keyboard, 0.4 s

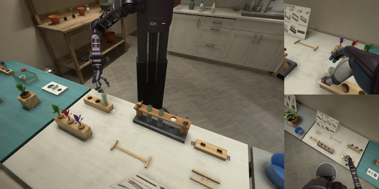R -227 552 693, 48 84 -24, -44 0 -90, 50, tips 12 8 105, 19 71 106, 5 71 105, -8 34 55, -18 33 50. Base. Camera 724, 0 66 75, 100 0 0

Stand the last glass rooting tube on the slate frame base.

> a34 f4 s1
